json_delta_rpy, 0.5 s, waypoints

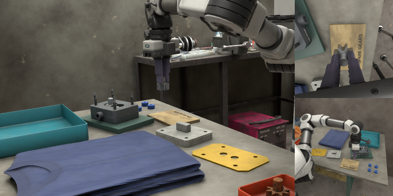R 585 -100 126, 1 -1 -100, -80 -60 0, 15. Base. Camera 696 1056 328, -5 -97 -22, -100 6 -6

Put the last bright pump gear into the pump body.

{"arm": {"position": {"x": 113.8, "y": 29.0, "z": 15.8}, "rotation": {"roll": 0.1, "pitch": 0.0, "yaw": 7.5}, "grip": 0.00}, "base": {"forward": 0.0, "left": 0.2, "turn_left": 0.0}}
